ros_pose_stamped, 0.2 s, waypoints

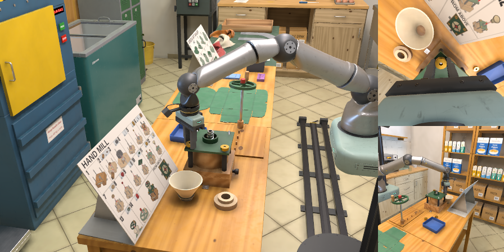R 657 299 161, 0 0 -100, 74 -68 0, 27. Base. Camera 382 1473 851, 20 -87 -46, -98 -22 -2
pose: {position: {x: 0.6569, y: 0.2995, z: 0.1606}, orientation: {x: 0.916, y: 0.402, z: 0.000, w: 0.000}}
gripper: {position: 0.0269}
base: {forward: 0.0000, left: 0.0000, turn_left: 0.000}

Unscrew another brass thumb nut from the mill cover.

pose: {position: {x: 0.6575, y: 0.3007, z: 0.1616}, orientation: {x: 0.791, y: 0.612, z: 0.000, w: 0.000}}
gripper: {position: 0.0173}
